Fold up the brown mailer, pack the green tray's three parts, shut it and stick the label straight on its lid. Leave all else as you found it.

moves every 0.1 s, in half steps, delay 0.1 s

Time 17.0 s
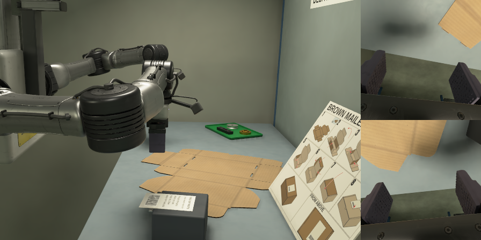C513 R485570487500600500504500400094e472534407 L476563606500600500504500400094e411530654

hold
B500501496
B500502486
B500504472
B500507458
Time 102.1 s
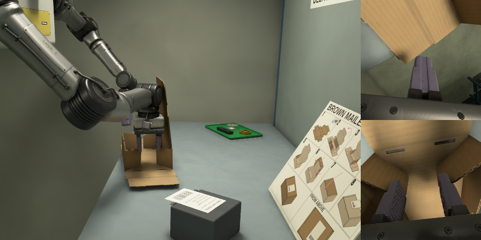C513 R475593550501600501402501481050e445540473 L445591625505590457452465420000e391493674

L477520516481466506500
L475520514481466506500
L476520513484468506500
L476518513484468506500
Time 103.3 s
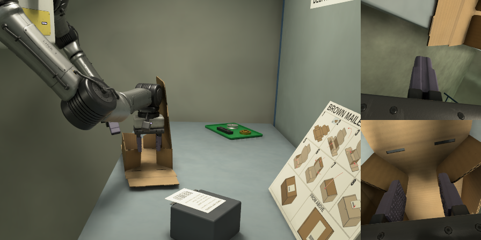C513 R475593550501600501402501481050e445540473 L433602635535572440518432429000e371502670

L492530501483466507500e456550465
L498534496483466507500e461556461
L505538489484468506500
L513542478488474504500
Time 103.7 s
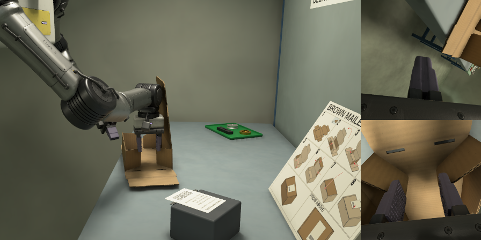C513 R475593550501600501402501481050e445540473 L432609635546566441537425445000e361512663

L531540456493484503500
L544532440
L534518455
L510506482
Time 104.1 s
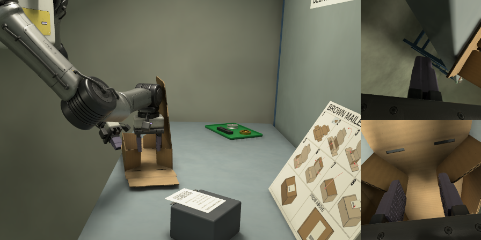C513 R475593550501600501402501481050e445540473 L439616626551564443543423452000e363523657

hold
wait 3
L496502499
L493502500
hold
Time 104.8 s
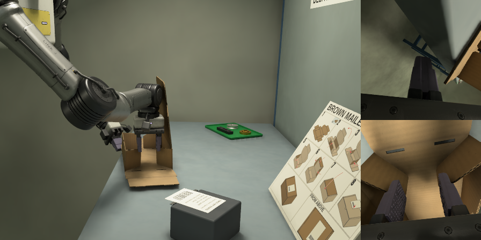C513 R475593550501600501402501481050e445540473 L440616625551565443543424452000e364524657

hold
hold
L497490498
L498476496500502500500
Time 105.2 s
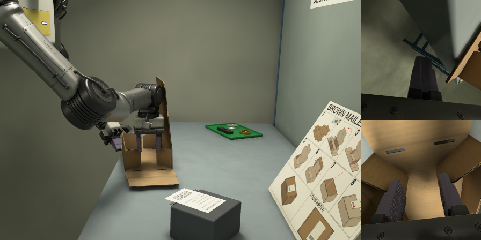C513 R475593550501600501402501481050e445540473 L439616625551565443543424452000e364524657

L497452498
L500436500
L517440504500506500500e521446537
L537456506498512499500e544464531
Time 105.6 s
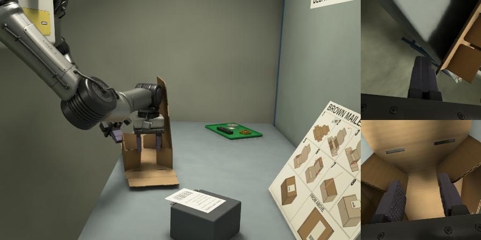C513 R475593549501600501402501481050e445540473 L440606625550565443543424451000e363516662

R495520497 L558468508498516499500
L565474509500518500500
L567470505500522500500
L562464499500524500500
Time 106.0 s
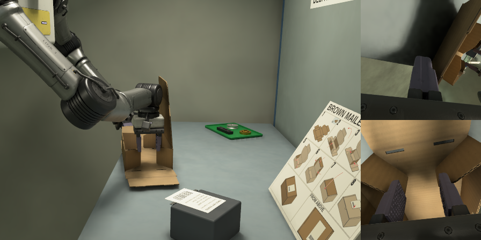C513 R474592549500600500402500481050e445540473 L452599626543564437536423447000e374511667

L541456487502528501500
L519452477502534501510
L506454470502536501508
L503462471502534501517
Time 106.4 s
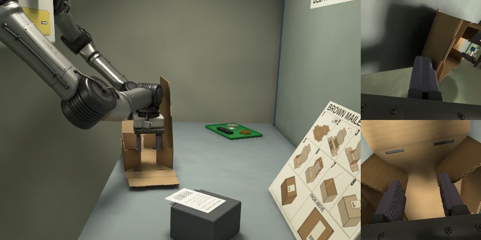C513 R475592549500600500402500481050e445540473 L459590623528565429524424440000e385507670

L505472472502528501500
L504480473502520501523
L504484473502510501500
R495518494500500500506 L502488472502502501528
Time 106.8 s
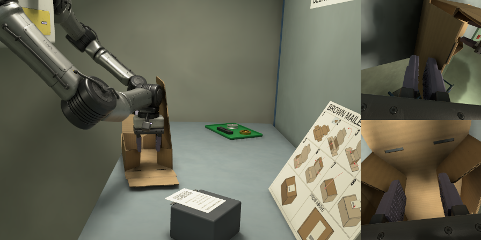C513 R474593550500600501402500480049e445540473 L461584618515566427513425435015e391505671

L502490472502500501500
L504492473502500501521
L503496475502500501500
L503498471502500501516
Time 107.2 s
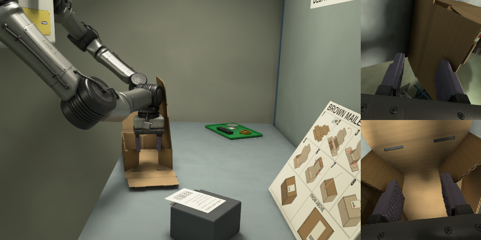C513 R474593550500600501402500480056e445540473 L462582613514568428513427433049e392504671

R497518493 L502502462502500501500
L504504459503500500500
L508502450504500501500
L514500439504500501500
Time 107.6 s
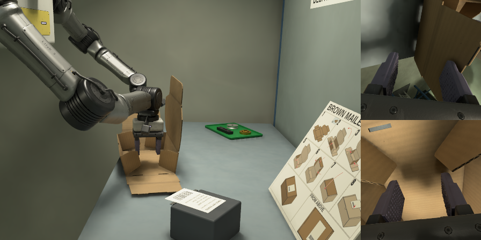C513 R474595549499600500402499480056e444541473 L462583606514569429513428432062e394506670

L515508440
L510518451
L505526465
L505530472504500501500
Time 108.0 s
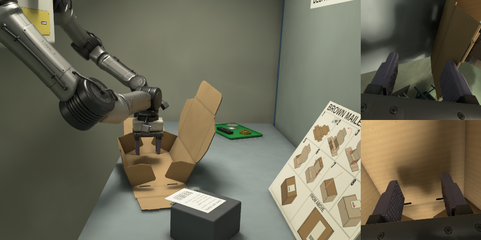C513 R474595549500600501402500480056e444541473 L465585595514570430514429431062e397513666

L505526479517500504500e524514490
L503516485529500508500
L503510492536500508500
L501510496537500506500
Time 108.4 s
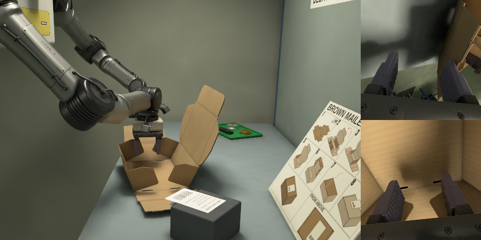C513 R474595549500600501402500480056e444541473 L466589591511580441516440422062e402516664

L499512494537500506500
L501512496539500507500
L502514497539500507500
L502514497539500507500
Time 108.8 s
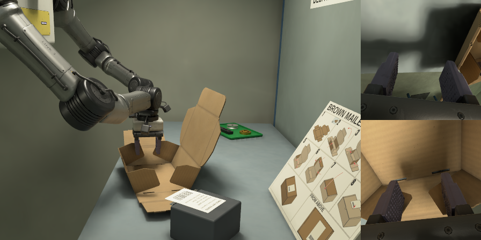C513 R474595549500600501402500480056e444541473 L466591590507593464518464409062e407520661

L501514496539500507500
L501512496536500508500
L501508496523500506500
hold
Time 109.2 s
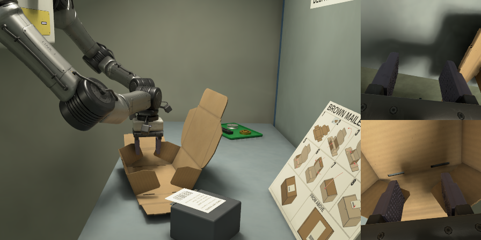C513 R474595550500600501402500480056e444541473 L466593590502599490520489403061e412526655

hold
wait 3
R503500492
hold
hold
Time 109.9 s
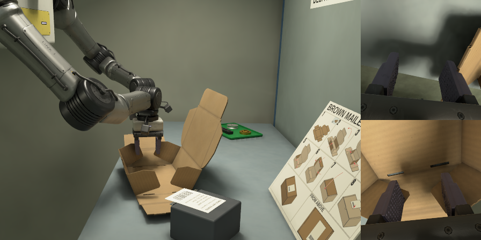C513 R474595549500600501402500480056e444541473 L466593591502600491520491402061e413526654

hold
Le496512492
Le478530482
Le463546472
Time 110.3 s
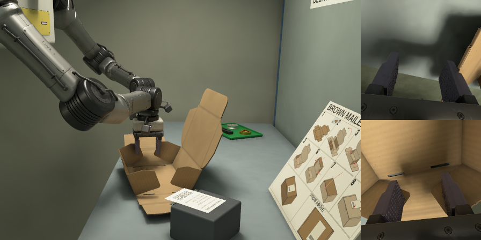C513 R474595549500600501402500480056e444541473 L466593591502600491520491402061e413527654

Le456554465
Le455556459
Le457556453
Le456556447
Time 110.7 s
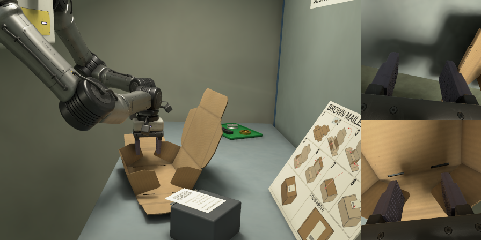C513 R474595549500600501402500480056e444541473 L466593591502600491520491402061e405536648

Le458556441
L500506490500502500500e460554435
Le462554429
Le463550423
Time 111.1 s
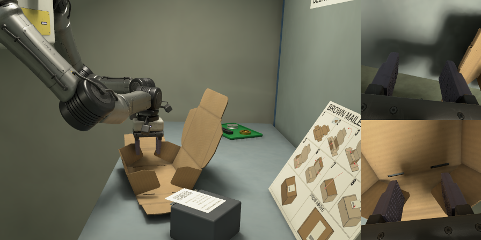C513 R474595549500600501402500480056e444541473 L466593590502600491520490402061e396547638

R501500496 Le472540432
hold
L500508493
hold
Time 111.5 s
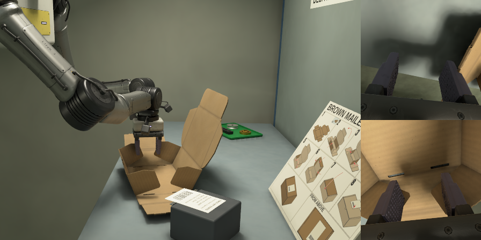C513 R474595549500600501402500480056e444541473 L466593590502600491520490402061e390554626

hold
hold
R511486474 L495502511
R519472455e506496463 L489500529
R517478461e505498469 L492500526
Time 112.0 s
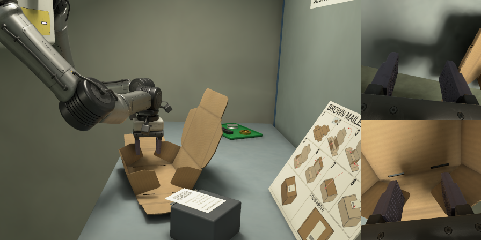C513 R474594548500600501402500480056e445540471 L466594591502600491520491402062e389554627

R505492489
hold
hold
L500500500
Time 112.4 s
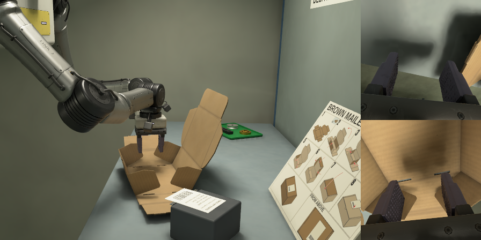C513 R476591543500600501402500480056e445540467 L464593595502600491519491402062e388552629

hold
R499500502
R499500504 L502500501
hold
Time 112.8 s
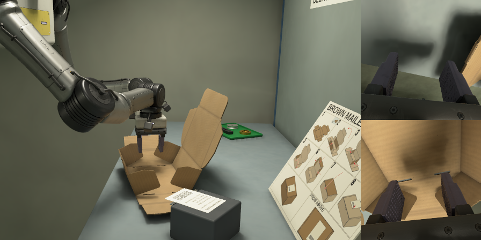C513 R477591543500600501402500480056e445540467 L464593595502600491519491402062e388552629

hold
hold
R510476468500498500528 L501456498500500500532
R521452434 L501418498500502500500
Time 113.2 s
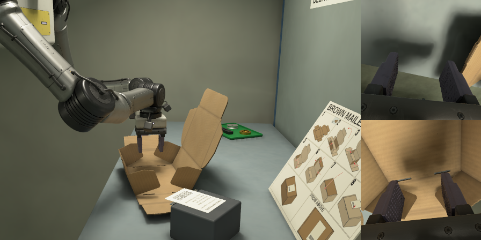C513 R477591543500600501402500480056e445540468 L465593595502600491519491402062e388552629

R531450410498498499500 L505420489500514500500
R530466404 L507452480502530501500
R527484402499496502500 L507478473503538500500
R528496397e491488418 L510492465503538500500
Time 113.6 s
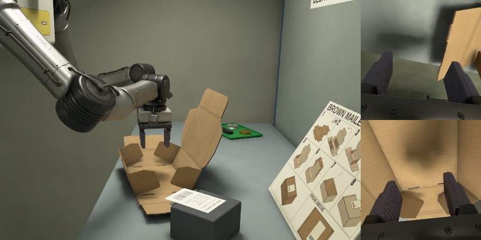C513 R481583528501600500402501479066e448536453 L465580593501600491509491401081e393550632

R529502396500496500500e484488421 L510500461501538498500
R526504396e483486423 L509502462501538498500
R527504399500496500500e485480426 L509502462503538500500
R526504403e484480435 L509502462503538500500
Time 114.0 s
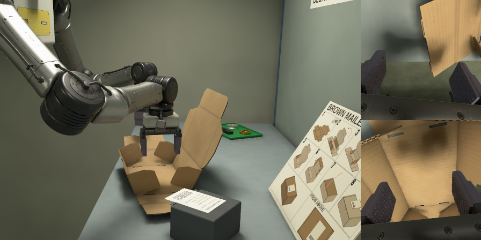C513 R487582506500600500403500476084e445533436 L467579585500600492482492402094e400550632

R519500438 L510500461501538498500
L509502462501538498500
R499500502 L511502464503538500500
L511500464503538500500
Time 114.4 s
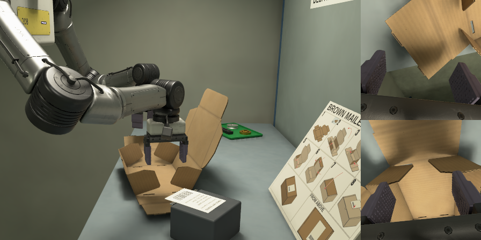C513 R491583493500600500403500475084e443530427 L469579577499600494456494411094e407549630

L510500461501538498500
L510502461501538498500
L509502462501538498500
L512502462501538498500
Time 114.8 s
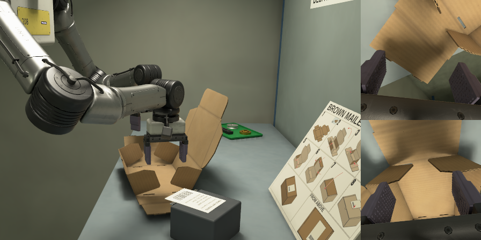C513 R490583493500600500403500475084e443530427 L471580570499600496433496426094e414549627

L510502461501538498500
L510502461503538500500
L509504462503538500500
L511504464501538498500
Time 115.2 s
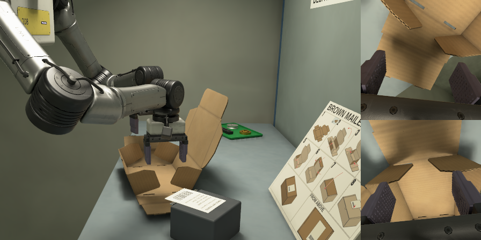C513 R490583493500600500403500475084e443530427 L473580562499600498415498447094e421548623

L511506464501538498500
L510506465503536500500
L506504477503522500500
L501502491500508500500
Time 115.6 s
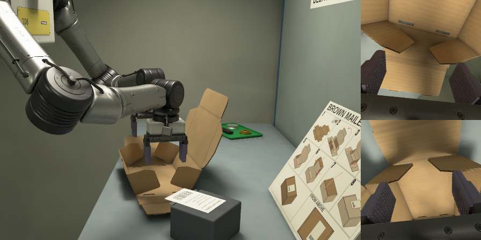C513 R490583493500600500403500475084e443530427 L475581554499600500404499472094e428547619

hold
hold
L498514506
L494530513500498497500
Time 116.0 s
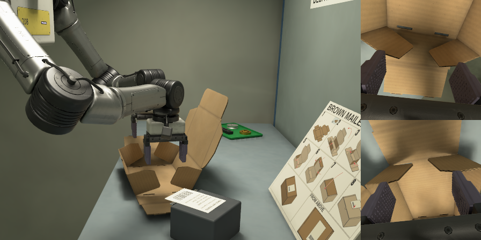C513 R490583493500600500403500475084e443530427 L475581553499600500403499475094e429547619

L492534511
L497526505
L502518501
L501512498500500500481
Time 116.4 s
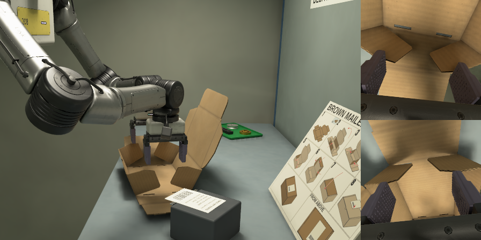C513 R490583493500600500403500475084e443530427 L474587555500600500403500475094e426548620

L498516496499500502500
L499520492498500503464
L503524482
L504528473499502504460
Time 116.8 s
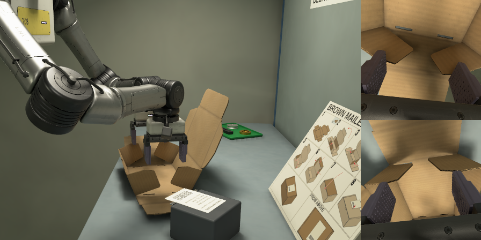C513 R490583493500600500403500475084e443530427 L475587555502600500403502474093e425548620

L503530468501502506466
L503530468
hold
L497518493
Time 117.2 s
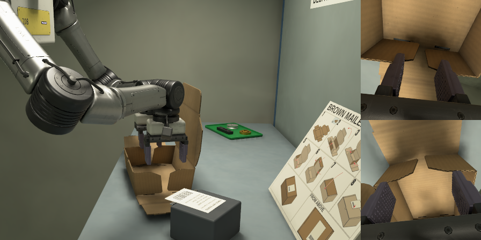C513 R491583493500600500403500475084e443531427 L476590549502600500403502475046e427549615

hold
hold
R498510499497498500494
R498518499
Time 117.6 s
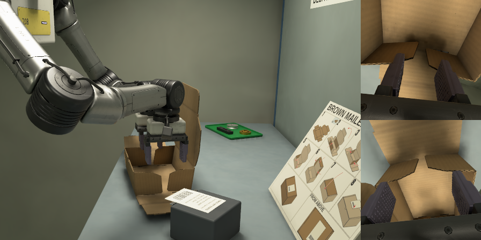C513 R491582493500600500403500475084e443531427 L477590548501600500403501475047e428550614

R498524499500498500500 L495516504
R500524497
R500524497
R498522499
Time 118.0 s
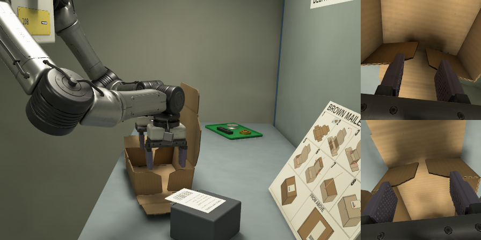C513 R491587493500600499403500474078e442531428 L477590548501600499403501475046e428550614

R497520500
R496516502 L495516504500500503496
R492520511 L493516503
R490522522 L493518503502498501494
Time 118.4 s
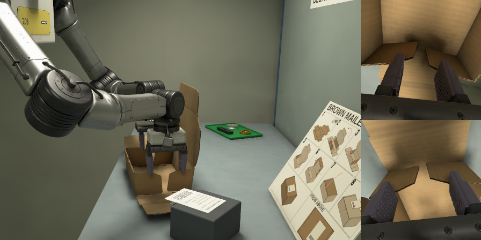C513 R491589493501600500403501474076e442532428 L477590547501600499403501475046e428549614

R486526527 L492518501
R484528526499500504506 L493516503502500501492
R481528521 L493510503
R482528519499498504512
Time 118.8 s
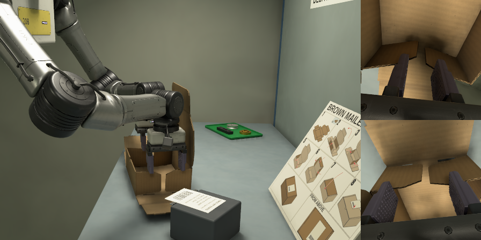C513 R491590497501600500403501474076e442533431 L476591547501600499403501475035e427550613

R483532517 L492508504500498503497
R483534510
R485534507499500504500
L492502504
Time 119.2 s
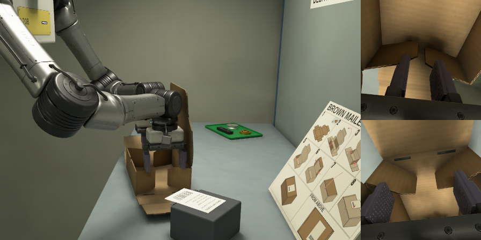C513 R490590500502600500404502474087e443534434 L477591547501600499403501475032e427550613

R486532502 L492472504
L494446505
L498452503
L498480503
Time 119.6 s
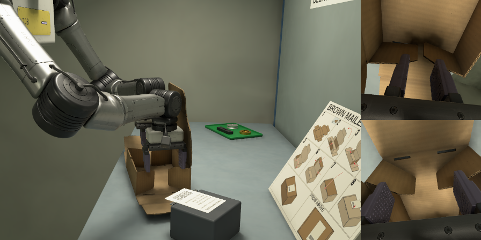C513 R490590501502600500403502474087e443534434 L476586547500600499403500474033e429549614

hold
hold
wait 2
L493502503
hold
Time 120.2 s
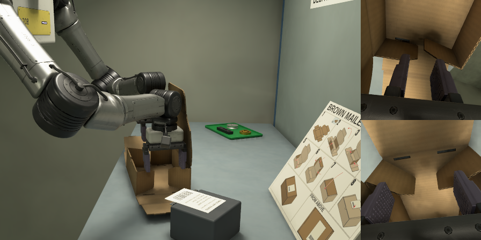C513 R490590501502600500403502474088e443534434 L476583547500600500403500474033e429549614

L493502503
hold
hold
R484530501499500504506 L486496520492488504467e478508514
L480492535483476510500
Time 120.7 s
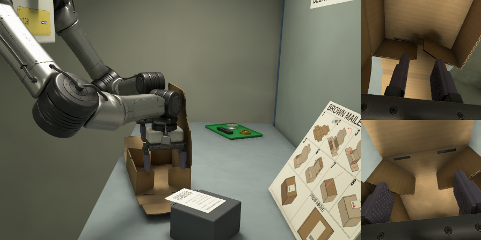C513 R490590501502600500403502474088e443534434 L476583547500600500403500474033e429549614

L474490545479470512500
R484532499 L476490542479470512500
L476492542479470512500
L477490540479470512500
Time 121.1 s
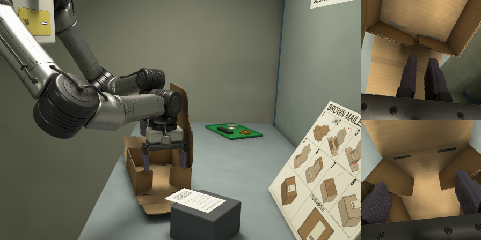C513 R490590501502600500403502474093e443535434 L472581555494599486410488457011e421550621

L476490542478470514500
L477492540478470514500
L477494543479470512500
L480496542479470512500
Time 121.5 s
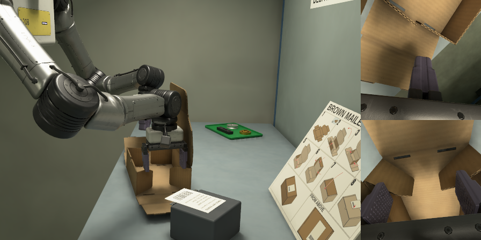C513 R490590501502600500403502475093e443535434 L469579563490595469423473442000e410550628

L482498543478470511500
L484502545479470512500
L484504545479470512500
L486506544479470512500e446498511
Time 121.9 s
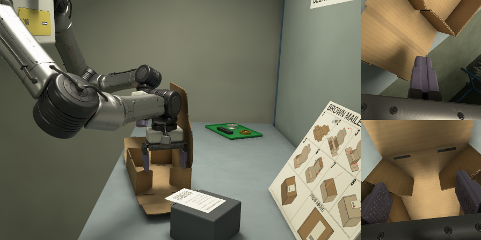C513 R490590501502600500403502475093e443535434 L466578572491588453440457433000e400548635

L486508544478470514500
L486508544478470514500
L488508545479468512500
L488506545479470512500
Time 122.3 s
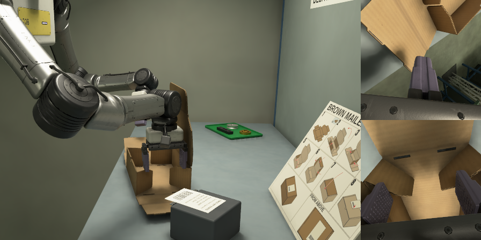C513 R490590501502600500403502475093e443535434 L464579581495578438460442429000e389548637

L487508542479470512500
L489510544479470512500
L489520536479470512500
L492530529478470511500
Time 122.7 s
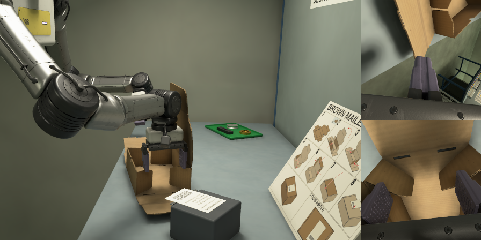C513 R490590501502600500403502475093e443535434 L463580590503568427481429433000e380547637

L496540512479470512500
L500546497479468512500
L502546487479468512500
L503544478479472512500
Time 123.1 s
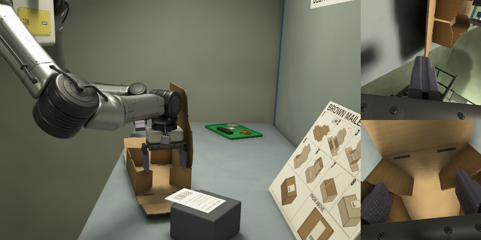C513 R490590501502600500403502475093e443535434 L463588593515557419501418443000e375550632

L512542452487482508500
L518540429
L512526445
L500510478
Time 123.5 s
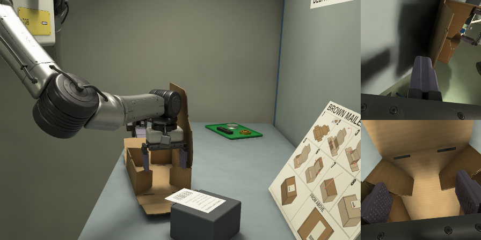C513 R490590501502600500403502475093e443535434 L466596583523550416513413452000e375555622

hold
hold
L494502501
hold
hold
L493502500
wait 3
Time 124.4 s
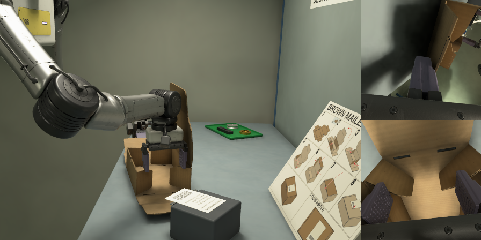C513 R490590501502600500403502475093e443535434 L467597580523550417513413452000e376556620

L499500502
L502494501502502501500
L503478492506502502500e504500501
L501460484510500502500
L501454474515500503500
